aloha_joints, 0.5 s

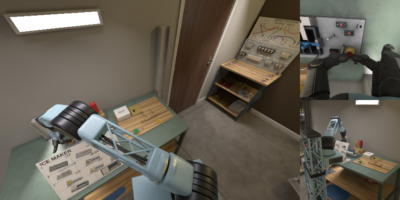R joints -55 65 -5 60 5 55 -60, 594 694 78, 1 0 -100, -34 94 -1, 7, tips 0 -16 158, 30 105 172, 0 14 161, -30 100 173. Torso joints 632. Base. Camera 20 184 929, 71 -17 -69, -24 -97 0
[-0.963, 1.140, -0.094, 1.040, 0.093, 0.961, -1.047, 0.05, 0.000, -0.016, 0.158, 0.030, 0.105, 0.172, 0.000, 0.014, 0.161, -0.030, 0.100, 0.173, 0.632, 0.000, 0.000, 0.000]

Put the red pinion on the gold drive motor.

[-0.963, 1.141, -0.094, 1.040, 0.093, 0.961, -1.047, 0.06, 0.000, -0.017, 0.158, 0.030, 0.106, 0.172, 0.000, 0.015, 0.161, -0.030, 0.101, 0.173, 0.632, 0.000, 0.000, 0.000]
